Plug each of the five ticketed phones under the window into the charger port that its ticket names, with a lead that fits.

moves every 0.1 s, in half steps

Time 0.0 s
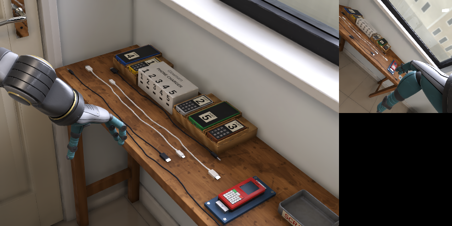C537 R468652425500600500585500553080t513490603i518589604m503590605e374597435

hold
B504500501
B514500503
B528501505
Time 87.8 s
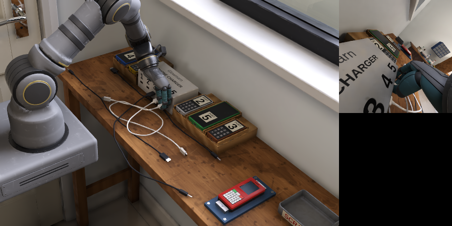C537 R503714548510599489551485415009t510529604i518550605m502551605e467619518

R508500505498486498500
R510500505500488498500
R510498505504494500500
R512498505504498500500
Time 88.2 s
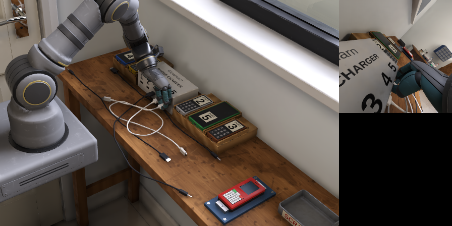C537 R503714548511599489555485418009t510529604i517550605m503551605e467619518

R511500507502502500500
R509500507
hold
hold
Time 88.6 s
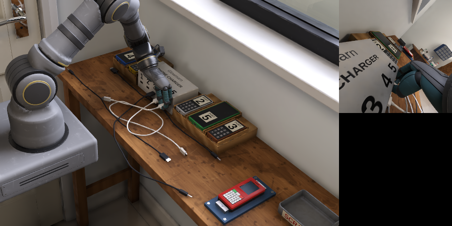C537 R503714548510599489555486417009t510529604i517550605m503551605e467619518

R509500507t513544468i500470482
R511500507m501481489
Ri500469482
R513500509m501481489
R513500509
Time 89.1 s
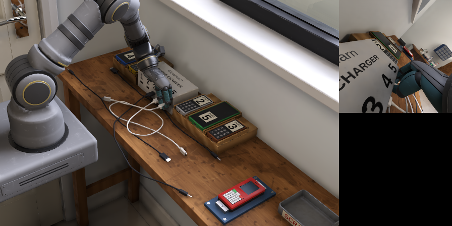C537 R504714548510599489554485417009t509529604i517550605m504551605e467619518

R515500510500500498500
hold
R513500509500502498500t511544469i499468480m501484492
hold
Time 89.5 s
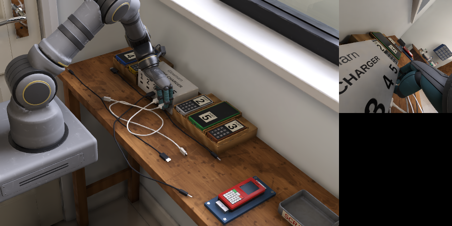C537 R504714549511599489554485417009t506529603i517550605m499551605e467619518

hold
R509500507m505482491
hold
hold
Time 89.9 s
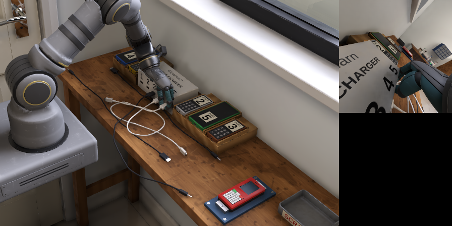C537 R505714548511599489553485416006t503532602i518549605m508553606e467620518

Rt517541471m498479489
Rm496479488
hold
hold
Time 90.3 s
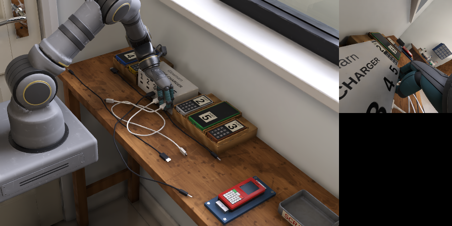C537 R505714548512599489552484416007t503532602i518549605m504554606e467620519

Rt519540471
hold
hold
Rt520541470m501478487
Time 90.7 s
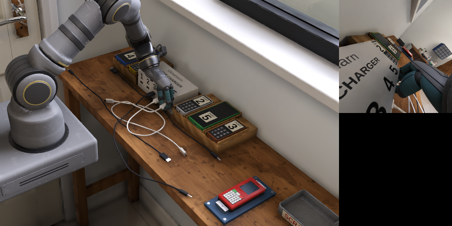C537 R505714548512599489552484416007t503532602i518549605m503554606e467620519

hold
hold
hold
Rt520541471i499469481m501479489
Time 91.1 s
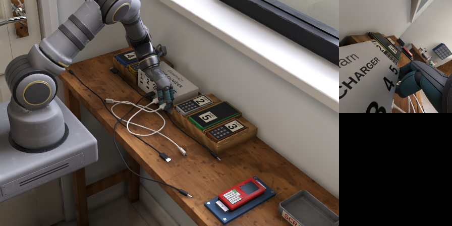C537 R505714548512599489553485416007t504532602i518549605m504554606e467620518

R505500507t511522491i499484493m500489495
R504500502498500502500t500500499i501500500m501500500
R502500500t500499500i501501500m501501500
R500500498i501501500m501502500
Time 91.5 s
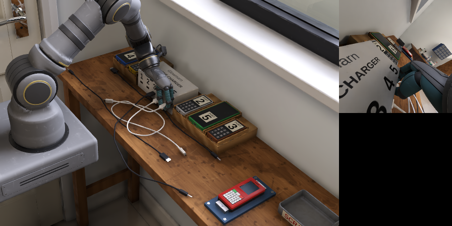C537 R504714548511599488552484416012t503529603i517552606m503555607e467620519

R498500496t501499500i500501500m500502500
Rt501498500i500503500m500503500
R497498494504498502500t505494501i500505499m500504499
R493498493507496507500t508494501i501505499m500501499
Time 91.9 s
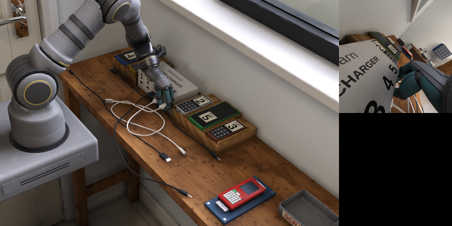C537 R504714548511599489553485417019t506525603i517555605m504559606e467619518

R489496489513494513500t507496501i501503499m500498499
R485494488516492518500t505499501i501500500
R481494486515492516500i500499501
R479494486513494513500
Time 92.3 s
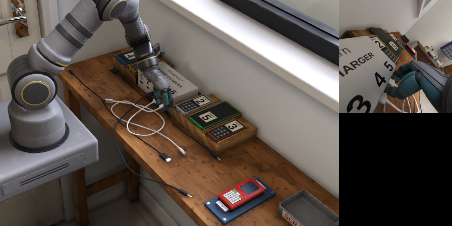C537 R501713546503600497557496418021t512523604i518557606m504557605e466615513

R485496488507496509500m500499500
hold
Ri500499499
hold
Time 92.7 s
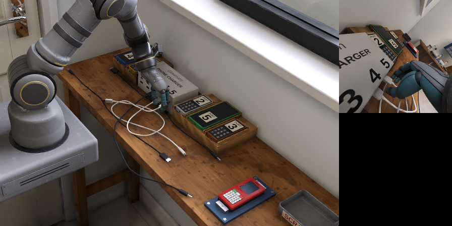C537 R500713545500600500558500419021t512523604i518556606m504556605e465613511

Ri499499499
hold
Ri499498500
R498500500500502500500
